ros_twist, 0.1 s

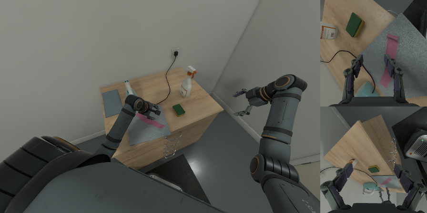R 634 -230 218, 20 36 -91, -95 -15 -27, 106. L 486 203 112, 45 -25 -86, -88 3 -47, 60. Camera 125 27 693, 58 22 -79, 36 -93 0

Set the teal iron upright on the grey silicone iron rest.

right_twist: {linear: {x: 0.000, y: 0.000, z: 0.000}, angular: {x: 0.00, y: 0.00, z: 0.00}}
right_gripper: {position: 0.106}
left_twist: {linear: {x: 0.043, y: 0.075, z: 0.047}, angular: {x: 1.07, y: -0.06, z: -1.01}}
left_gripper: {position: 0.060}
